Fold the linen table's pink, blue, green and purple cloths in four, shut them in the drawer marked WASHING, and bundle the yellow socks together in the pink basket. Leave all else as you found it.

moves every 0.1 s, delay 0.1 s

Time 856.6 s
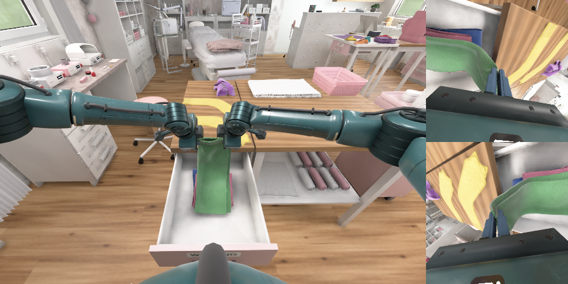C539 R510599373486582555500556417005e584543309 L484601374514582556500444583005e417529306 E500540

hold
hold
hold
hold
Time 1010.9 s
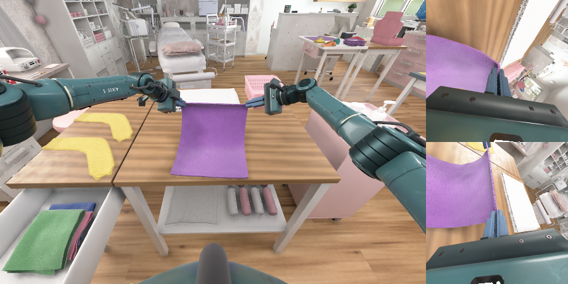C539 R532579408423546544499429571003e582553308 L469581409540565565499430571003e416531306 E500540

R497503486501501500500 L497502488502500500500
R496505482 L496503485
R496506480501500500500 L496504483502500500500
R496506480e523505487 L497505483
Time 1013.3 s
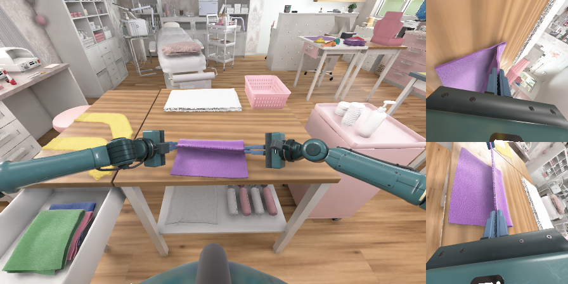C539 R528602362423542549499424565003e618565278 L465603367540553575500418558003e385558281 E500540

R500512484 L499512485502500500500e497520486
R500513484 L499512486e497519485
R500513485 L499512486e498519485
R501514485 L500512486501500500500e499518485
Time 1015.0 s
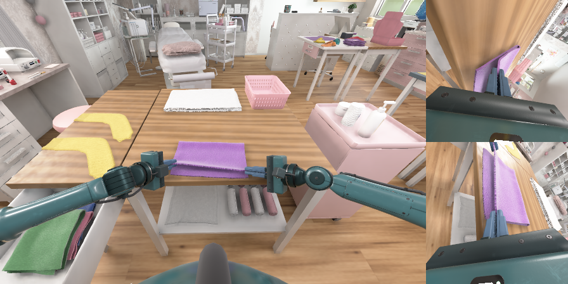C539 R528611349423542548499424565003e622567271 L466612357540551577499417556003e385575268 E500540

hold
hold
hold
hold
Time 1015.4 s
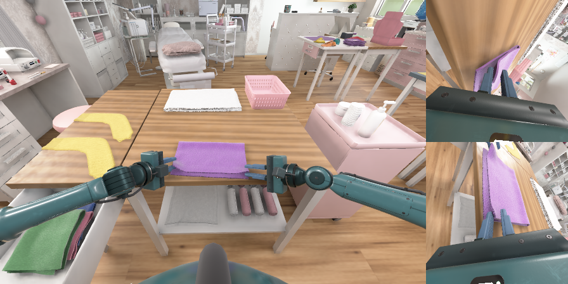C539 R528611349423542548499424564017e622567271 L465612357540551577499417556018e385575268 E500540

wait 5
R503499498 L498498496
R507498495 L495495491e495500491
R511495493 L493492487e493501486
R513492492 L492490485e492500485
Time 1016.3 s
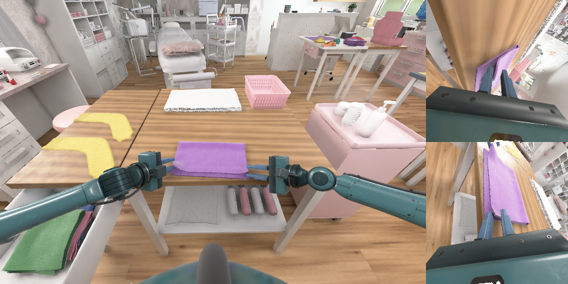C539 R531610347423542548499424564018e623566269 L464609353540551576499417556018e383575265 E500540

R513489491 L492487485500500501500e492498485
R513485491 L493486486e493498486
R512483493 L494486489e494499488
R510482494 L495486491e496500490
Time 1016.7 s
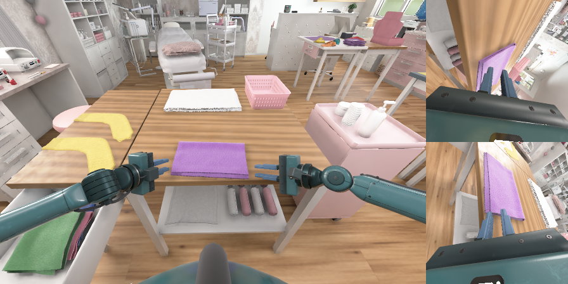C539 R536604344423542548499424564018e628561263 L461604347539551576499417556018e380574259 E500540

R507480495 L496486494e497499493
R506479496 L498487495e497498496
R504484498 L499490497e499499498
R503489499 L499494499e500501498
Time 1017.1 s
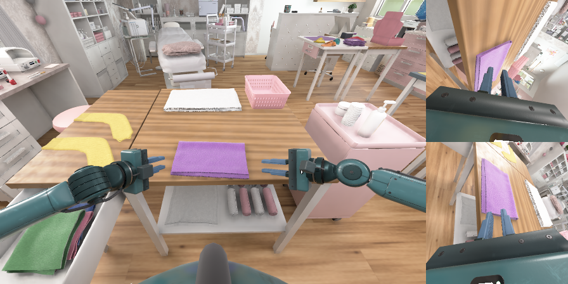C539 R539596342423542548499424565018e630556260 L460598345539551577499417556018e379573257 E500540

R501494499 L500497500e501502499
hold
R500500500
hold
R499500501500500500540 L500499500500501500537
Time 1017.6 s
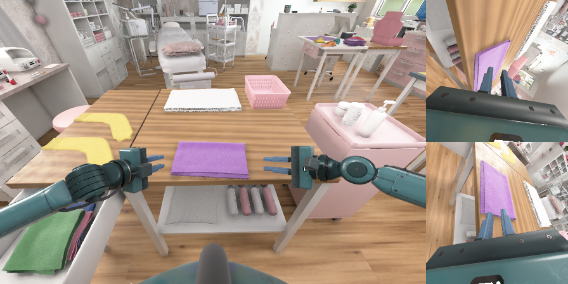C539 R539595342423542548499424564018e631556260 L460597345539551577499417556018e379574257 E500540

R496499503501497498540 L500498500500504500500
R493497507503494496540 L500496501500508500500
R488495511504491493540 L500494501501513500500
R484495513505489491540 L499493501501516499500
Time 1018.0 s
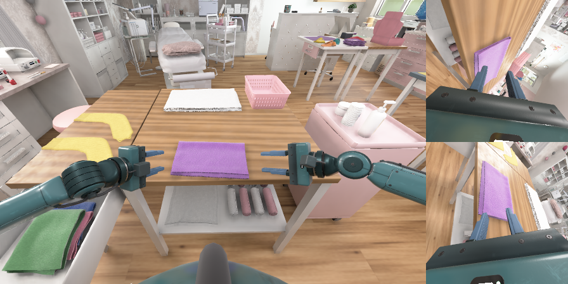C539 R536594344422544544489422561048e628557264 L460596345548551572506417555050e376569257 E500540

R483496514505488490540 L498492501502514495500
R483498514505488489540 L498492501503511492500
R483499513505488488540 L499492501503507489500
R483500513504488488535 L499492502504504488500
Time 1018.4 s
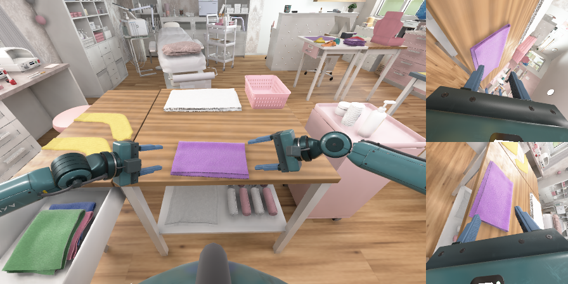C539 R529592350423554533466421551084e622559276 L459593346564542564506414551055e373561255 E500540

R483500513504488488500 L499493501504502488500
R484501512503488488500 L498494502504499488500e497492498
R485502510502489488500 L498495502504496489500e499499497
R486503509502490488500 L499496502503494491500e502515491
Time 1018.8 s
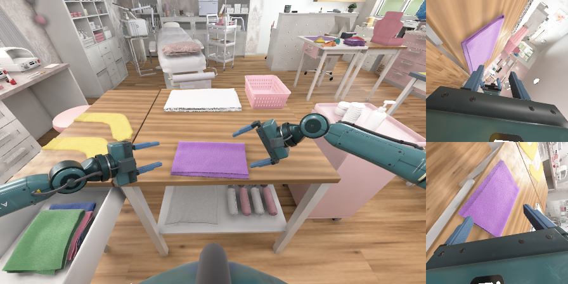C539 R522593355428566523445426539110e613558287 L458590347569527567490411545055e372559254 E500540

R487503509502490488500 L501497500502494492500e508534484
R487504509502491488500 L499497501502493493500
R487504508501491489500 L497497501502491494500
R486506508501490488500 L497497502501490495500
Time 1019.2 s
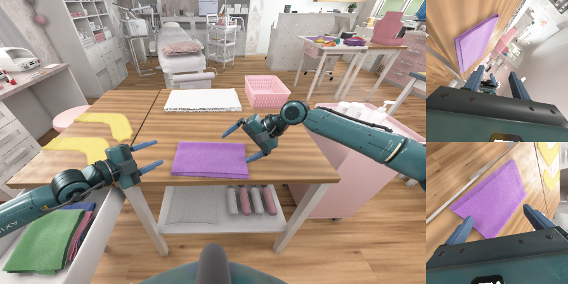C539 R516595358438577515428436528110e604555297 L458589347564517575477412540055e377575246 E500540

R486507509501490486500 L496498502500488497500
R485508509501491485500 L496498502499488500500
R485509509500491485500 L496499502497488502500
R485510509500491485500 L498498502496489504500
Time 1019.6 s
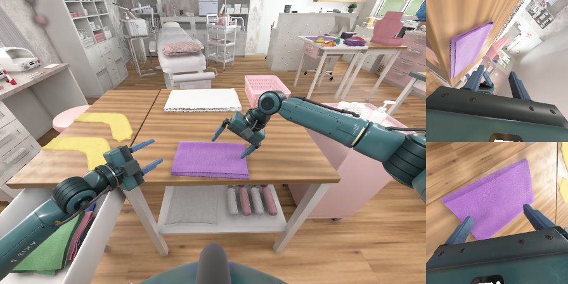C539 R510598362454588509413453515110e590552306 L457588348551518584469413537055e391594239 E500540

R485511508499492484500 L498498502496490507500
R485512507499493483500e456489515 L498498502495491510500
R485512508499494484500e455488512 L498499502493493512500
R486513507499496485500 L499500501492495514500
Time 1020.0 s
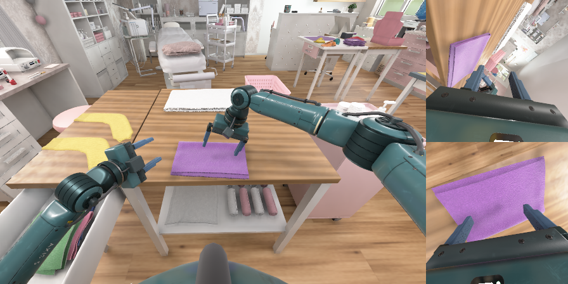C539 R503604366475597503403475505110e571547312 L456587349536531588476412541055e399601242 E500540

R487512506498498486500 L499499501492497515500e500495527
R487512506498499487500 L500500502492498515500
R489511505499500489500 L499500502493499515500
R492509503499500491500 L500500501494500512500e495489523
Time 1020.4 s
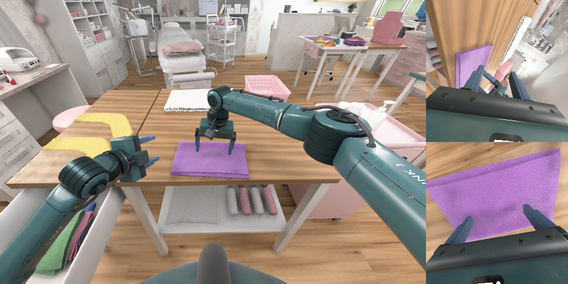C539 R498609368494600500400494504110e552547312 L456587349524547585493413550055e400599253 E500540

R495505502499501494500 L500500500496500508500
hold
R500501500 L500500500499500501500
L500500500
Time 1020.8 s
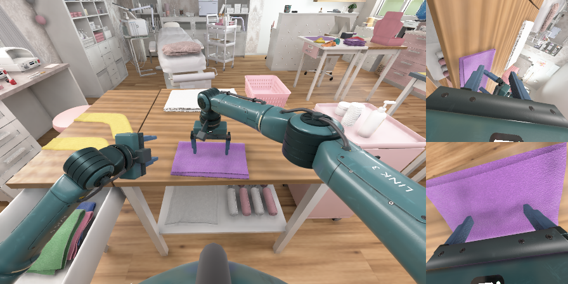C539 R497610368499600500400499505110e545547311 L455587349520552583499415553055e398597258 E500540

hold
hold
R500501500
R500502500
R500503500
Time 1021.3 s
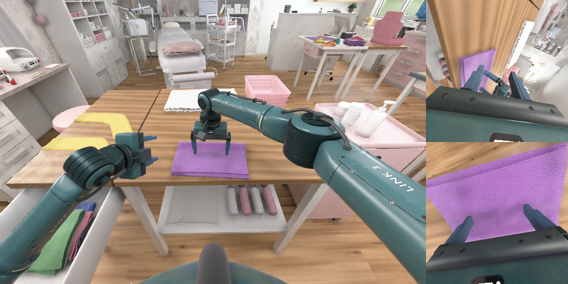C539 R497611368499600500400499505110e545547311 L455587349520552583499415553055e398597258 E500540

R499503500
R499503500
R500503500501499499500
R501503500
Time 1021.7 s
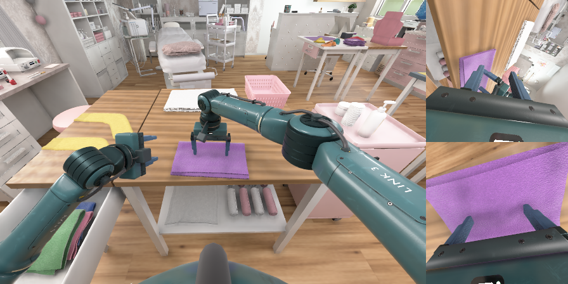C539 R496612368499600500400499505110e545548311 L455587349520552583499415553055e398597258 E500540

R500504500500500500500
R500504500
R500503500
R500503500
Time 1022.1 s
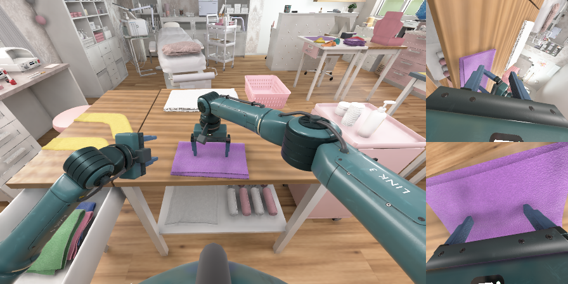C539 R496613368500600500400500504110e545549311 L455587349520552583499415553055e398597258 E500540

R500503500
R500503500
R500503500
R500503500
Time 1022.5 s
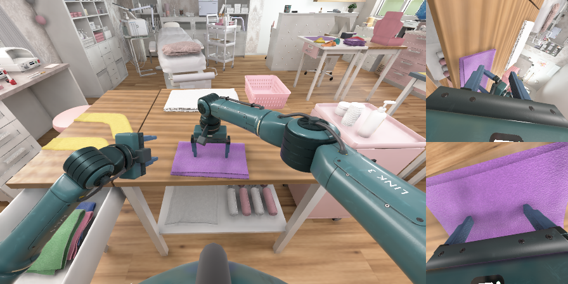C539 R496615368500600500400500504110e544549311 L455587349520552583499415553055e398597258 E500540

R500503500
R500504500
R500504500
R500500500
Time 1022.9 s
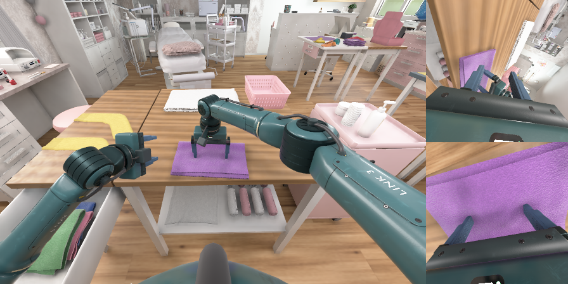C539 R496616369500600500400500504110e544550311 L455587349520552583499415553055e398597258 E500540

hold
hold
hold
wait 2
R501501501500497500500
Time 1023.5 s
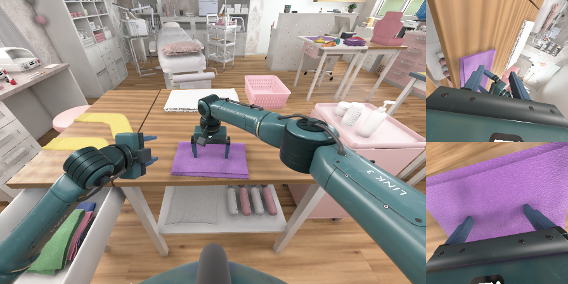C539 R496615368500600500400500504110e544550311 L455587349520552583499415553055e398597258 E500540

R501501501500494499500
R501501501500491499500
R500501501500489500500
R501501501500488500500
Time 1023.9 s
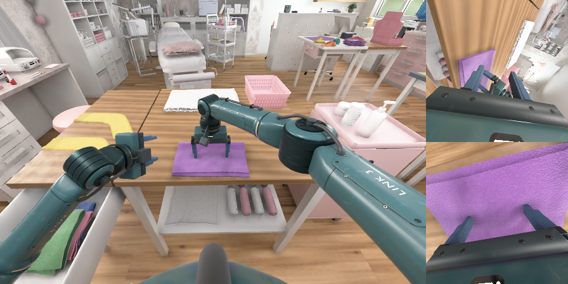C539 R497615369500600501400500492110e544550311 L455587349520552583499415553055e398597258 E500540

R501501500500488500500
R501501500499488500500
R500501501499487500500
R500501501500487499500
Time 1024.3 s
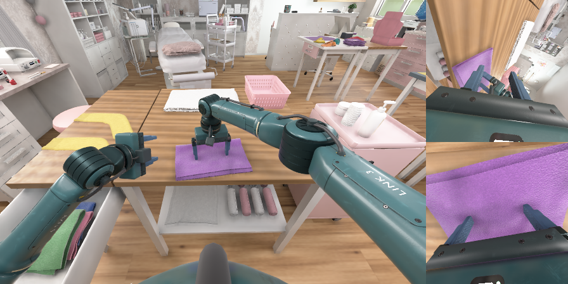C539 R497615369500600500403500475110e543550311 L455587349520552583499415553055e398597258 E500540

R500501500500488499500
R501501500500488500500
R501501500500488500500
R501501501500488500500
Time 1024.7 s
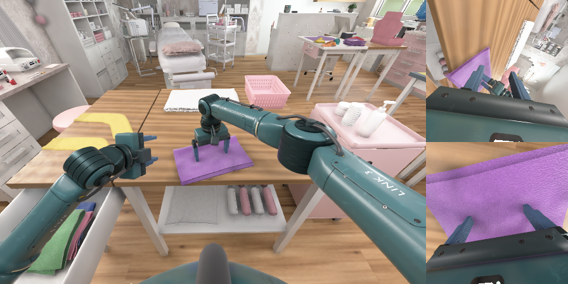C539 R497615370500600501409500458110e544550311 L455587349520552583499415553055e398597258 E500540

R500501501499487499500
R500501500500488499500
R500501500500488500500
R502501501500488500500
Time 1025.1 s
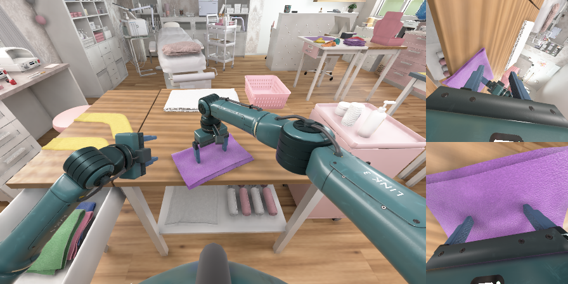C539 R497615370500600500418500443110e543550311 L455587349520552583499415553055e398597258 E500540

R501502501500488500500
R501501500500488499500
R501501500500488499500
R501501501500488500500
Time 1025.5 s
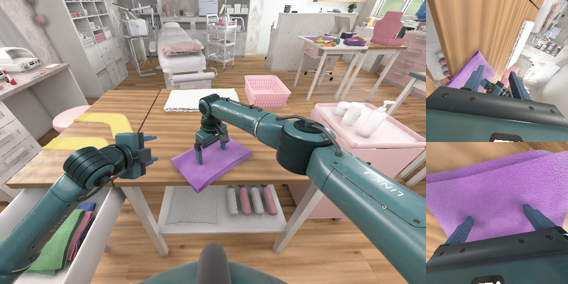C539 R498615370501600500430501429110e543550311 L455587349520552583499415553055e398597258 E500540

R501501501500488500500
R501501500500488500500
R500501500500488500500
R500501500500488500500
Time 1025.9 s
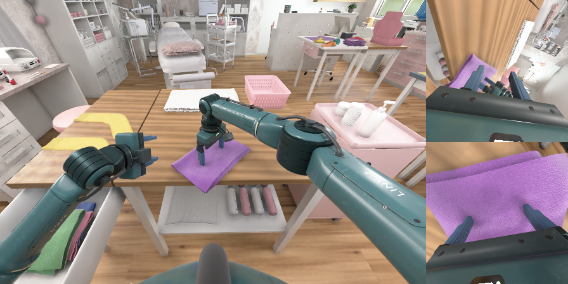C539 R498615370500600500443500418110e543551311 L455587349520552583499415553055e398597258 E500540

R500501500500488500500
R501501501500487500500
R501501501500488500500e498497501
R500501500500488499500
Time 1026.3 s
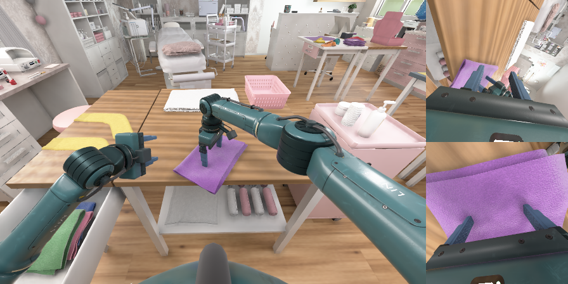C539 R498615370500600500459500409110e543550311 L455587349520552583499415553055e398597257 E500540

R500501500500488499500
R500502500500488500500
R501501501500488500500
R501501501500488500500
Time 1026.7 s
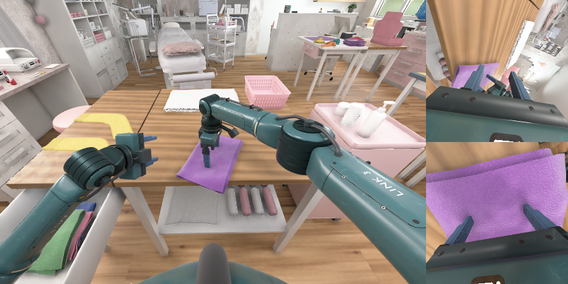C539 R498616370500600500476501403110e543550311 L455587349520552583499415553055e398597257 E500540

R500501500500488500500
R500501500500488500500
R501501500500488500500
R501501500499487500500
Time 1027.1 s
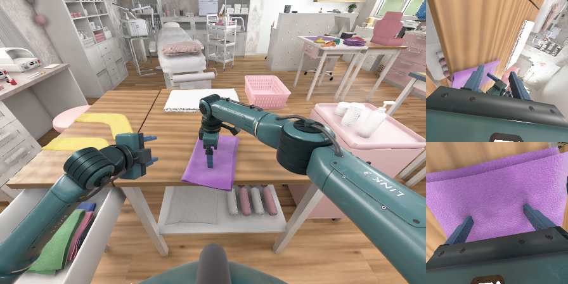C539 R498616370500600501493501400110e543550311 L455587349520552583499415553055e398597257 E500540

R500501500499488500500
R500501500500491500500
R500501500500494500500
R501501501500496500500
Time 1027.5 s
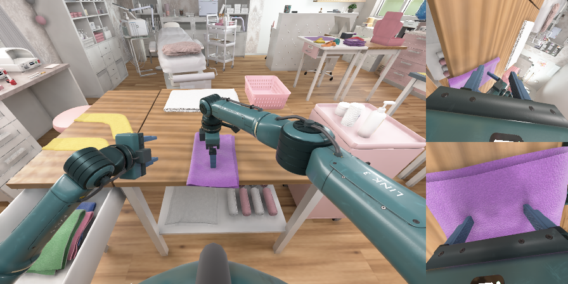C539 R498616370500600500507500400110e543550311 L455587349520552583499415553055e398597257 E500540

R500501500
hold
hold
R500501499500501500500
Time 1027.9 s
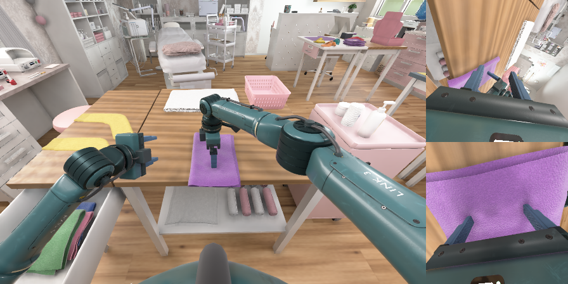C539 R498616370500600500509500400110e543550311 L455587349520552583499415553055e398597257 E500540

R500502498
R500502497
R500502496
hold
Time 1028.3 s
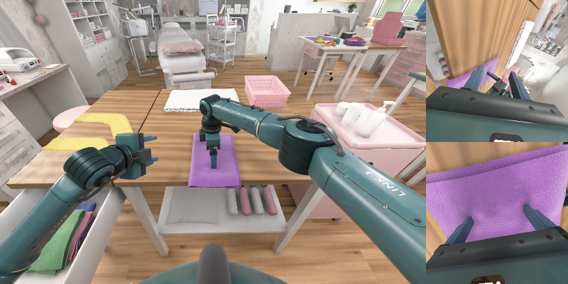C539 R498616369500600500508500400110e545551311 L455587349520552583499415553055e398597257 E500540

hold
hold
R501494499500501500490
R501485499500502500490
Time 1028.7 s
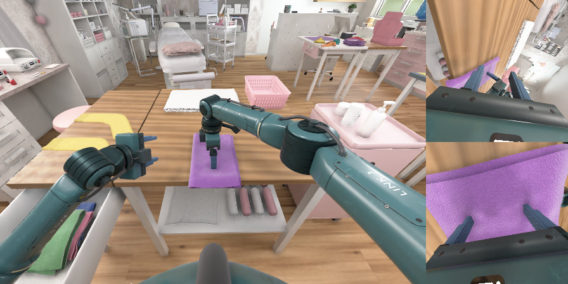C539 R498615369500600500508500400109e546550311 L455587349520552583499415553055e398597257 E500540

R502478500502503501490e515485504
R502475500505503502460
R504479499510502502460
R505484499515500502464
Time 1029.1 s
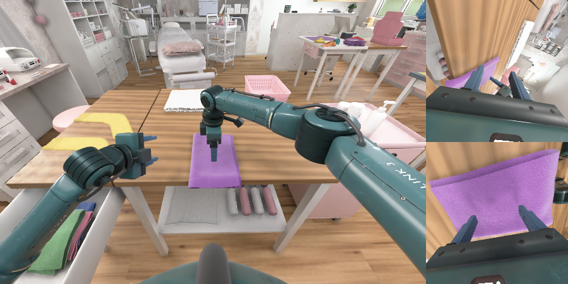C539 R499605368499600508504508400082e555544313 L455587349520552583499415553055e398597257 E500540

R506487498517499503500
R507489498516499503500
R508490498516499503500
R509492498516499502500
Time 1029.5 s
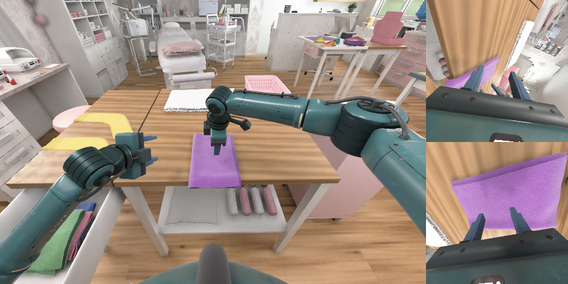C539 R502600368494594533504533406055e571540312 L455587349520552583499415553055e398597257 E500540

R511493498516499502500
R512493498517499503500e527494493
R513494497517499503500
R514495497516499502500
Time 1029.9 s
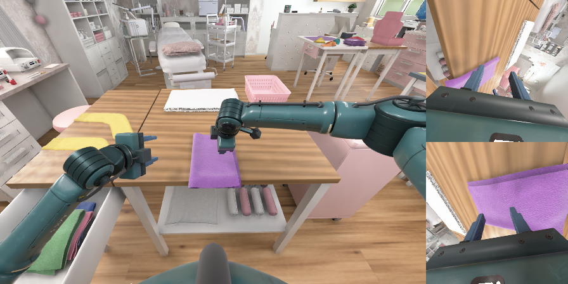C539 R507597367490583555504555417055e582538310 L455587349520552583499415553055e398597258 E500540

R515497497516499502500
R516498497517499503500
R517498497517499503500
R517498498516500502500
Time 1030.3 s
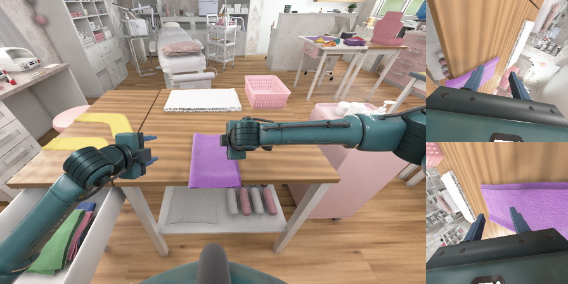C539 R514596365486567573502574433055e593542305 L455587349520552583499415553055e398597258 E500540

R514499498513500502500
R510500498509500501500
R506501499
R502500500501500500500
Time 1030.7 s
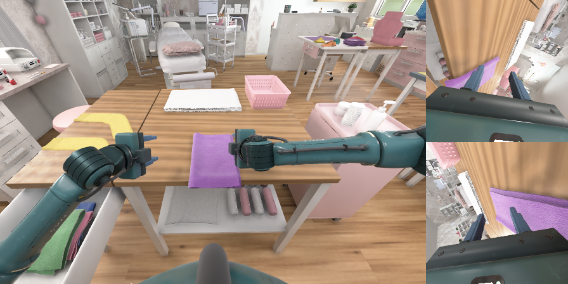C539 R519596365484556582500583444055e598545302 L455587349520552583499415553055e398597258 E500540

hold
hold
B496500500
B485500500
B470500500
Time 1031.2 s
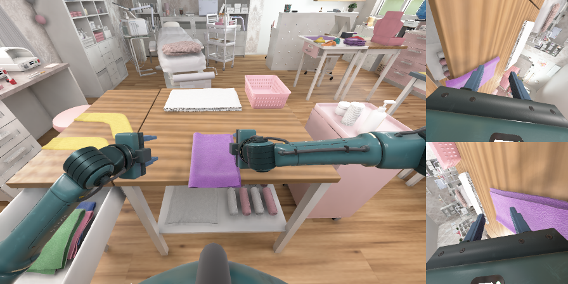C539 R519596364484556581500582443055e598545301 L455587349520552583499415553055e398596257 E500540

B456500500
B446500500
B442501500
B443501499
